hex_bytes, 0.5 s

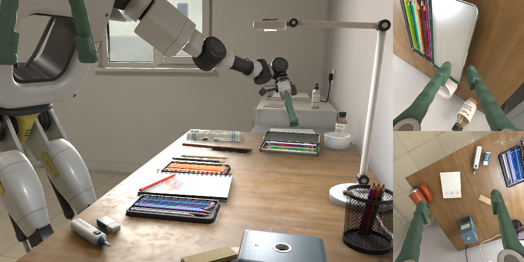R -202 -1 526, 0 100 0, 48 0 88, 124. L 390 255 1464, 17 82 -55, 26 50 82, 30. Camera 332, 0 20 98, 100 0 0

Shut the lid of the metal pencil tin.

80080180080080080000081583B86F800800800BBB
